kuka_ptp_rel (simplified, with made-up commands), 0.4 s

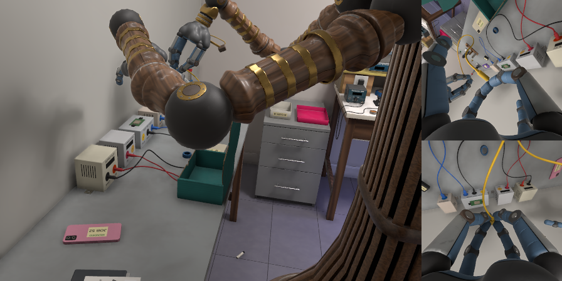R joints 68 50 -68 126 57 -99 -2, 654 -298 1131, 42 23 -88, 66 59 47, 9, tips 0 -13 178, 15 1 179, 1 16 178, -14 -1 178. L joints 40 68 -81 103 95 -65 -35, 666 -52 1133, -2 -71 -70, 2 70 -71, 0, tips 0 6 162, 116 0 177, -1 -9 163, -116 0 177. Torso joints 441. Base. Camera 334 1026 1465, 12 -90 -42, -99 -16 5

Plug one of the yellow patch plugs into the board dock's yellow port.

R: PTP_REL {A1 1.02, A2 -2.93, A3 -1.57, A4 -1.81, A5 -2.12, A6 3.19, A7 -2.67}
R: GRIP(0.0)
R: SET_middle({middle_x -1.5, middle_y 0.0, middle_z 0.0})
R: SET_ring({ring_x 0.0, ring_y -1.6, ring_z 0.0})
L: PTP_REL {A1 -1.17, A2 -2.22, A3 -0.15, A4 -2.80, A5 -0.50, A6 1.25, A7 -2.80}
SET_base({forward 0.0, left 0.3, turn_left 0.01})
